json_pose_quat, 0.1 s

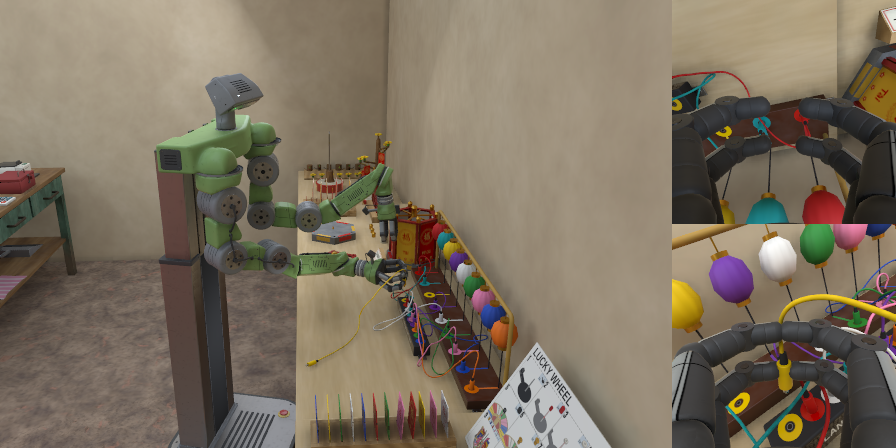R 609 99 141, 97 -23 -2, -22 -92 -32, 0, tips 18 -7 130, 18 4 130, -18 11 128, -18 -11 129. L 526 337 181, 14 4 -99, -1 100 4, 21, tips 18 18 131, 18 -19 131, -18 -18 131, -18 18 131. Base. Camera 738 -1773 1019, -18 92 -34, 98 19 0
{"right": {"position": [0.609, 0.099, 0.141], "rotation": [0.034, -0.686, 0.196, -0.700], "gripper": 0.000, "thumb": [0.018, -0.007, 0.130], "index": [0.018, 0.004, 0.130], "middle": [-0.018, 0.011, 0.128], "ring": [-0.018, -0.011, 0.129]}, "left": {"position": [0.526, 0.337, 0.181], "rotation": [0.072, -0.003, 0.997, 0.021], "gripper": 0.021, "thumb": [0.018, 0.018, 0.131], "index": [0.018, -0.019, 0.131], "middle": [-0.018, -0.018, 0.131], "ring": [-0.018, 0.018, 0.131]}, "base": [0.000, 0.000, 0.000]}

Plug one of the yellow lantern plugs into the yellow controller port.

{"right": {"position": [0.615, 0.121, 0.129], "rotation": [-0.014, -0.697, 0.074, -0.713], "thumb": [0.018, 0.015, 0.110], "index": [0.018, -0.028, 0.097], "middle": [-0.018, -0.021, 0.102], "ring": [-0.018, 0.020, 0.102]}, "left": {"thumb": [0.018, 0.019, 0.131], "ring": [-0.018, 0.019, 0.131]}}
